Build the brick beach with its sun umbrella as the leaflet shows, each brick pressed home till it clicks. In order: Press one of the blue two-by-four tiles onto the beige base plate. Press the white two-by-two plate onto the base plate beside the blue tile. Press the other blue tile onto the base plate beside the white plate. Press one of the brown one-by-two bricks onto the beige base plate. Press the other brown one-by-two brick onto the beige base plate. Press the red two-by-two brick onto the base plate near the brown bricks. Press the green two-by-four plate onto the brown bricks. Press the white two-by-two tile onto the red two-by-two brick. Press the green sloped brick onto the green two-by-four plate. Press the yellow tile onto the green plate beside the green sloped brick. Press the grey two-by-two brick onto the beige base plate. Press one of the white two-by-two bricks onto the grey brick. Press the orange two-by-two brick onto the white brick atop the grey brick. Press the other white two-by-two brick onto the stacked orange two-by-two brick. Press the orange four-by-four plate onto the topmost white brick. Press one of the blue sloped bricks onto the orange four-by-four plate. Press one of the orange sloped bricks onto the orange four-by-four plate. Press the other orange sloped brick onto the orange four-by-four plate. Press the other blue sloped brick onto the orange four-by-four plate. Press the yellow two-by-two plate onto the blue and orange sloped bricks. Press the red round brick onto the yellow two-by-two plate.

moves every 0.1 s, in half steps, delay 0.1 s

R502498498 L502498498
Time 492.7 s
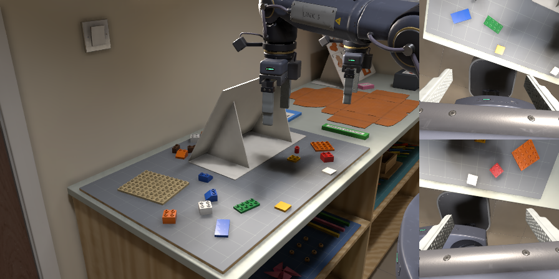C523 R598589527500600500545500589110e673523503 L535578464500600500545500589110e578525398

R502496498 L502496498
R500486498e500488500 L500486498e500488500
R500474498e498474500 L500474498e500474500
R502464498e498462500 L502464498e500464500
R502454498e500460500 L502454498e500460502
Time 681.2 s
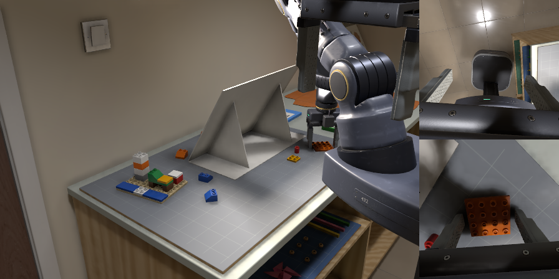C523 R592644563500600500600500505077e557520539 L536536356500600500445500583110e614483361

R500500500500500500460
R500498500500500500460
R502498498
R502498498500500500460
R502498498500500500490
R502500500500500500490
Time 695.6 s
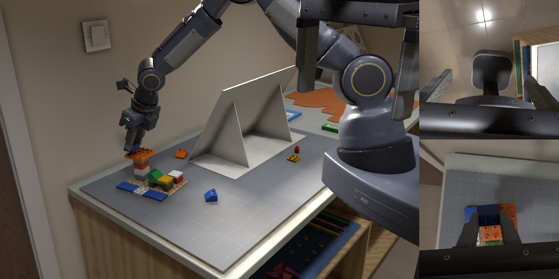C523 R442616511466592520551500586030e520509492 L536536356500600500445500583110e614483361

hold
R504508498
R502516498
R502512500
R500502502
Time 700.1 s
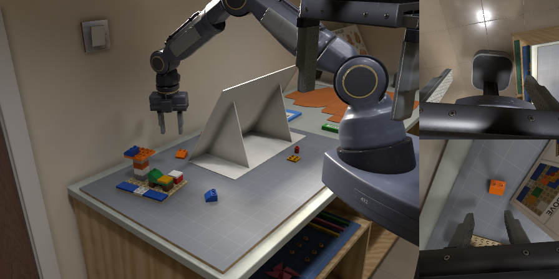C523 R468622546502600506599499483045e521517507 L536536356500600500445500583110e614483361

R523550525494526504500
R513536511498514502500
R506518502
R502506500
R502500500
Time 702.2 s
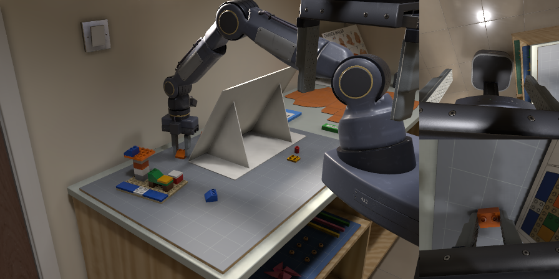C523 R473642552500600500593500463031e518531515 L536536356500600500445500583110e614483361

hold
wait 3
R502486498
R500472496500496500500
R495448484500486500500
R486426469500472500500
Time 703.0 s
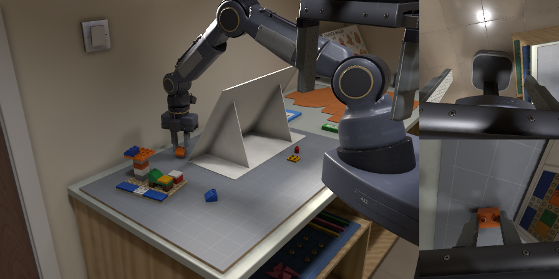C523 R473639551500600500594500465030e519529514 L536536356500600500445500583110e614483361

R473414450500454500500
R468414434500442500500
R460416426500434500500
R460428424500432500500
R460450426500430500500
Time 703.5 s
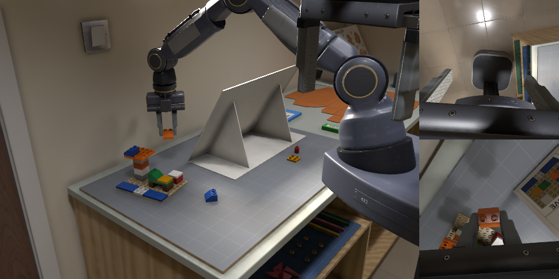C523 R464616535500600500599500515030e522515506 L536536356500600500445500583110e614483361

R458468421500428500500e493496486
R458486423500430500500
R460496426500432500500
R464502432498438500500
R469504444498450500500
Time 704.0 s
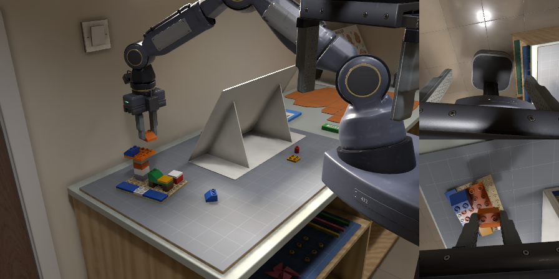C523 R452611514500600500568500573030e520513501 L536536356500600500445500583110e614483361

R482508463500466500500
R493510482500482502500
R498508492
hold
hold
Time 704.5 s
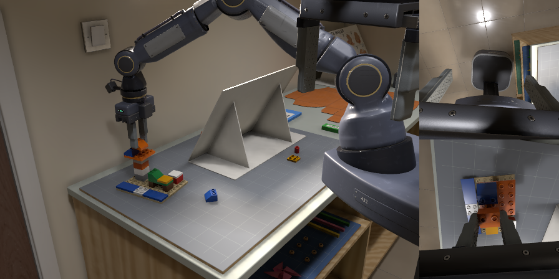C523 R448613508500600500550500587030e517517499 L536536356500600500445500583110e614483361

hold
R502502500
R502508500
R502514500
R502518500
R502518498
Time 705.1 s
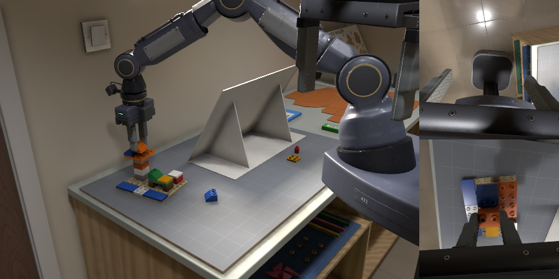C523 R448616508500600500550500586030e516518499 L536536356500600500445500583110e614483361

R500514498
R500508500
R500502502
R502502504
R504504504
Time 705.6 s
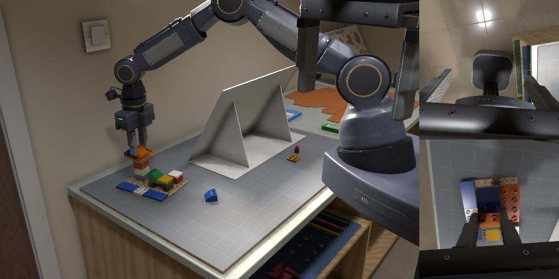C523 R447619508500600499550501586030e515520499 L536536356500600500445500583110e614483361

R504506504502502500500
R502510502
R502518502
R502524502
R502526502
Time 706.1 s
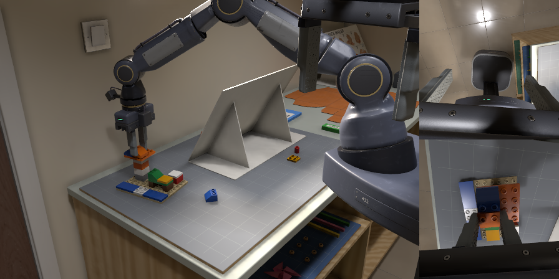C523 R447619508500600500551500586030e514521499 L536536356500600500445500583110e614483361

hold
hold
hold
R502512502
R504500502
R504498502
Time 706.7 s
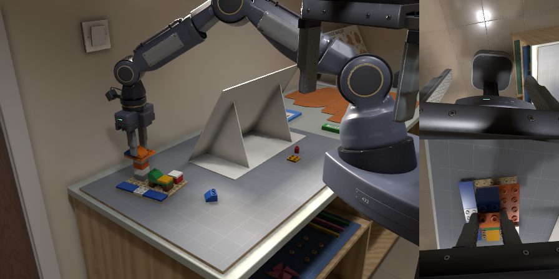C523 R447619507500600501551499586030e514521498 L536536355500600500445500583110e614483361

R506498504
R504500504
hold
R502502500
R502504500
R502514500
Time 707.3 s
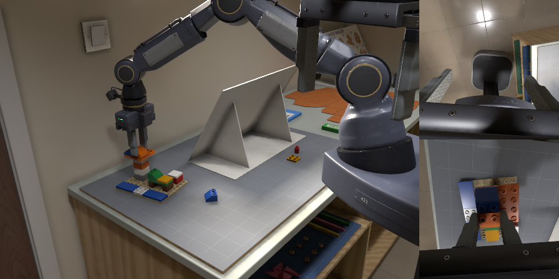C523 R447619508500600500551500586030e515520499 L536536356500600500445500583110e614483361

R504522500
R504520500
hold
hold
hold
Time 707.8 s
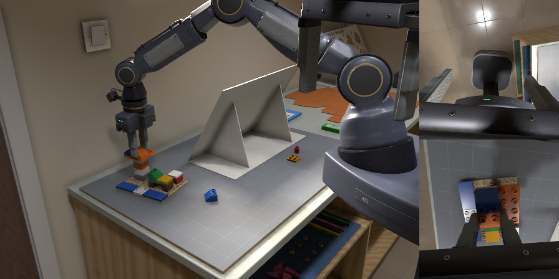C523 R447620508500600500551500586030e514521499 L536536355500600500445500583110e614483361

R502506500500498498510
R502498500500498498508
R504498500500500500500
R504496500
hold
hold
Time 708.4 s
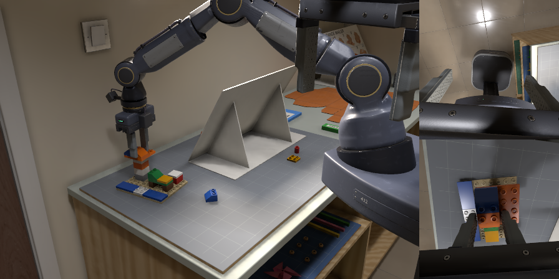C523 R448620508500600500551499586038e514521499 L535536356500600500445500583110e614483361

R502486498
R502474498
R502460500
R504456502
R509468513500504500500
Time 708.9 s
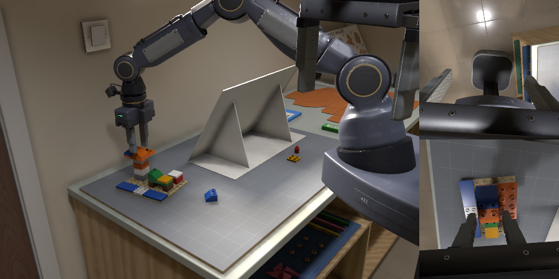C523 R448617508500600500551499586038e516518498 L536536356500600500445500583110e614483361

R518486529500508500500
R533496558500514500500
R546498579498518500500
R553498595498522502500
R554498601500524502500
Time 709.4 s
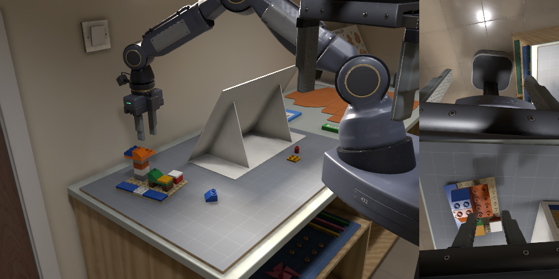C523 R454611520501600500559500581038e520514503 L535536356500600500445500583110e614483361

R558498604502526500500
R558498604500526500500e526504542
R556498603500526500500e526510544
R558498608500526500500
R558506604500526500500
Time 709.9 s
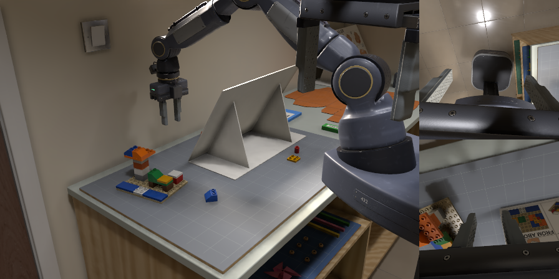C523 R469611548500600500577500564038e528514514 L536536356500600500445500583110e614483361

R556518601500524500500
R558534606502526500500
R556546601502526500500
R554554597500524500500
R551558591500522500500
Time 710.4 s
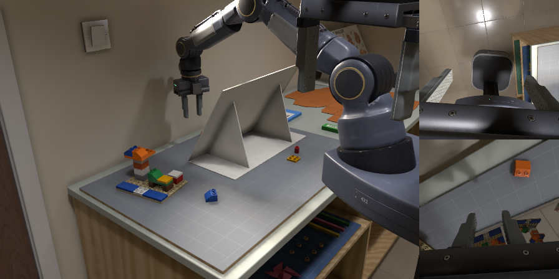C523 R483617575500600500589500545038e532524526 L536536356500600500445500583110e614483361

R542556573500518500500
R527548548502512500500
R515534523
R508520508
R502508500
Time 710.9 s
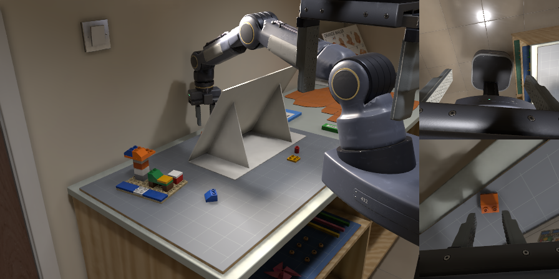C523 R493633594501600500595500530038e534542536 L536536356500600500445500583110e614483361

hold
hold
hold
R502504500
R504510498
R504516498
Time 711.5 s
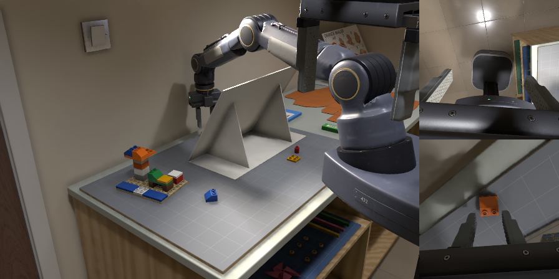C523 R493634595500600500595499530038e534543536 L536536356500600500445500583110e614483361

R504518498
R502514498
R502506500
hold
hold
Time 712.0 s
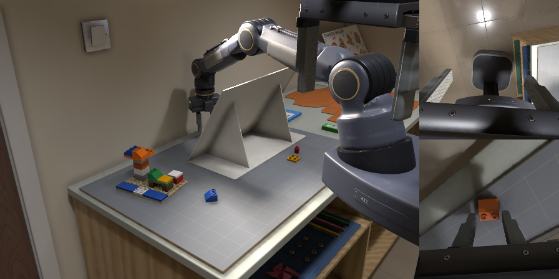C523 R493639594500600500595499530038e534546536 L536536356500600500445500583110e614483361

R502498498500500502462
hold
R502498500500500500500
hold
hold
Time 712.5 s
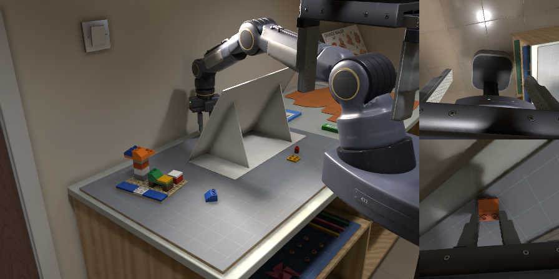C523 R493639594500600500595500530025e534546536 L536536356500600500445500583110e614483361

hold
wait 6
R502486496
R498470492
R487444475500494500500
R475424454500486500500
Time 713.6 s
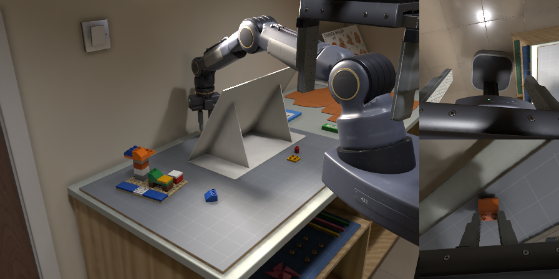C523 R493636594500600500595500530024e534543536 L536536356500600500445500583110e614483361

R462414430500480500500
R451416411498476500500
R444424401498474500500
R442438396500472500500
R442460396500472500500e486462457
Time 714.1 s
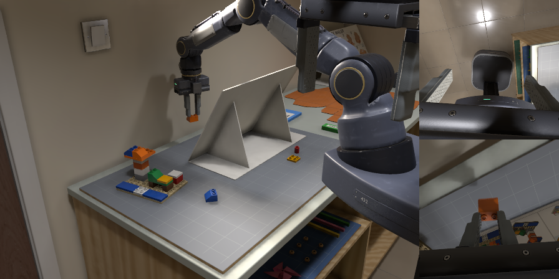C523 R483617577500600500589500546024e531522524 L536536356500600500445500583110e614483361

R438480392498472500500e482478463
R438492392498472500500e476490463
R438496392500470500500e472496462
R438498394500470500500
R440498396500472500500
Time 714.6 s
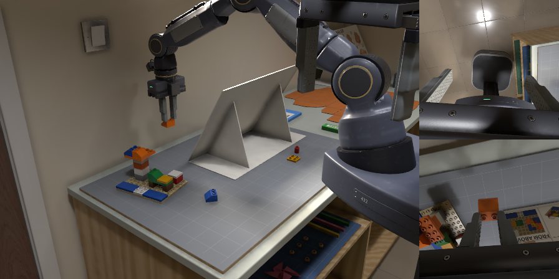C523 R465610548500600500573500568024e526515512 L536536356500600500445500583110e614483361

R444498401500474502500
R449498411500476502500
R464498434500482500500
R478498459500488500500
R493498484
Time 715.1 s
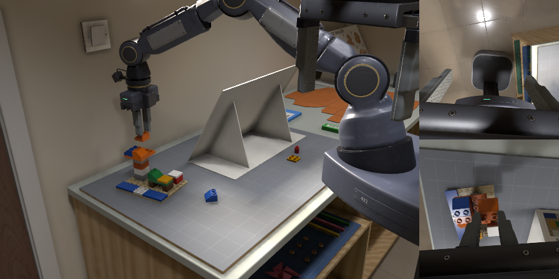C523 R449610521500600500554500584024e518518503 L536536356500600500445500583110e614483361

hold
hold
R502496500
R502498498
R502502498
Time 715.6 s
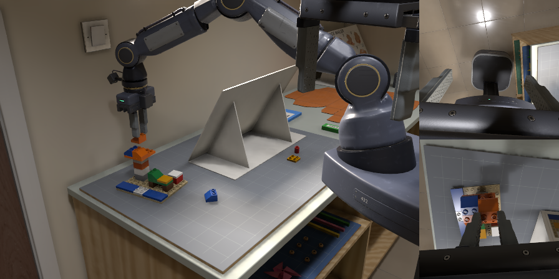C523 R447610518500600500551500586024e517518502 L536536356500600500445500583110e614483361

R502508500
R502514500
R502518500
R504518498
R504512498
